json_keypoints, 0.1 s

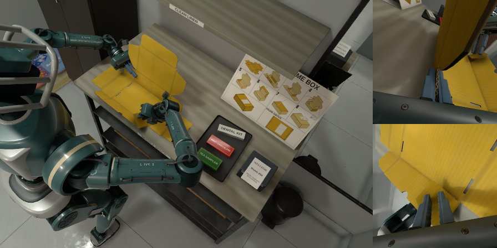R 409 -98 50, -15 61 -78, 56 -60 -57, 14. L 563 98 44, -3 -95 -32, -98 -4 21, 3. Base. Camera -31 -596 1095, 45 27 -85, 64 -76 9
{"right": {"points": [426.8, -170.8, 143.2, 399.8, -87.8, 59.2, 418.7, -108.1, 39.9]}, "left": {"points": [566.8, 211.5, 83.4, 551.8, 97.6, 46.8, 573.9, 98.4, 42.1]}, "base": [0.0, 0.0, 0.000]}

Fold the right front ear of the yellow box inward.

{"right": {"points": [447.7, -216.9, 152.9, 428.3, -126.8, 74.2, 447.3, -146.4, 54.3]}, "left": {"points": [566.1, 211.7, 81.0, 552.8, 98.0, 43.7, 572.4, 98.8, 39.6]}}
